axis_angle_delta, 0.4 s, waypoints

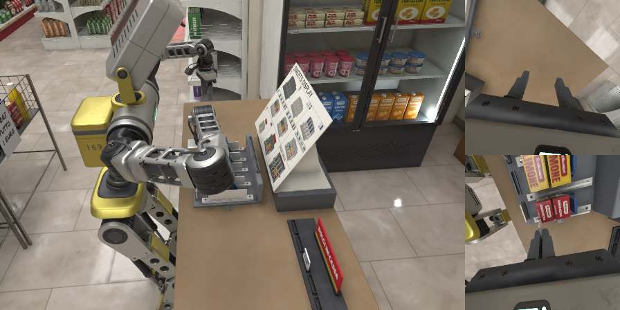R 266 -112 140, 1 -1 -100, 100 0 1, 3. L 279 403 151, 0 0 -100, -37 93 0, 53. Base. Camera 276 -941 844, 7 79 -61, 100 -9 -1

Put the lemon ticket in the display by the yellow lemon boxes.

right position: -4.0 9.2 -1.4; rotation: 0.56 0.54 0.62 0.7; gripper: 0.0
left position: 0.0 0.0 0.0; rotation: -0.96 -0.28 0.02 0.1
base: 0.0 0.0 0.0
